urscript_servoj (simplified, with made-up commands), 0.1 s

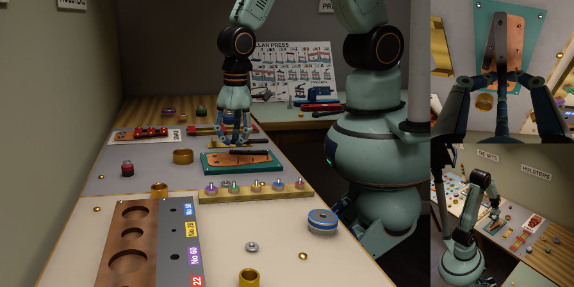R joints -27 21 123 -9 28 -48, 342 179 71, 1 -1 -100, 12 99 -1, 17, tips 0 -17 146, 14 8 146, -14 7 145. Torso joints 272. Base. Camera 271 1074 379, 13 -93 -33, -99 -13 0
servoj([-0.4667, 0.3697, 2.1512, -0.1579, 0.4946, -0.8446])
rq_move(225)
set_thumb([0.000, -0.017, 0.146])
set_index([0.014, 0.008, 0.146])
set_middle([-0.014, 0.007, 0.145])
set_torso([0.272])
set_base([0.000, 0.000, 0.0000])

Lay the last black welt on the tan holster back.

servoj([-0.5238, 0.3988, 2.1534, -0.1651, 0.4637, -0.8317])
rq_move(252)
set_thumb([0.000, -0.014, 0.144])
set_index([0.011, 0.004, 0.144])
set_middle([-0.012, 0.006, 0.145])
